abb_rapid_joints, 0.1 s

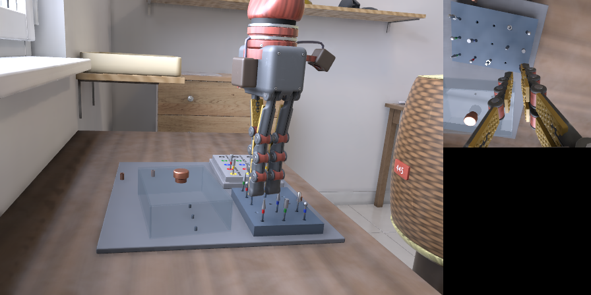R joints -26 23 34 96 -1 27 1, 501 232 87, 0 -1 -100, -44 90 -1, 13. Torso joints 254. Camera 546 726 251, 2 -97 -24, -100 -4 6
MoveAbsJ [-26.3,22.9,34.4,95.8,-1.0,27.0,1.2], vmax, fine, tool0;
g_MoveTo 13.0;
Set_torso [254.3];

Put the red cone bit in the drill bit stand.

MoveAbsJ [-26.5,23.4,34.5,95.5,0.1,26.6,0.6], vmax, fine, tool0;
